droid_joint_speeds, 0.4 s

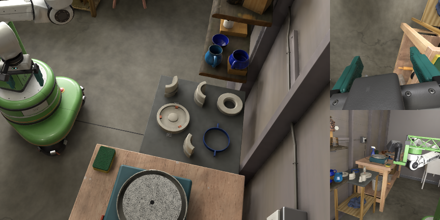R joints 142 105 -71 104 -70 101 39, 362 -399 326, 5 -2 -100, 95 31 4, 94. Torso joints 328. Base. Camera 962 -1002 1266, -7 54 -84, 98 20 5

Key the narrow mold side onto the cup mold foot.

[0.00, 0.00, 0.00, 0.00, 0.00, 0.00, 0.00, 0.00, 0.000, 0.128, -0.026, 0.000]
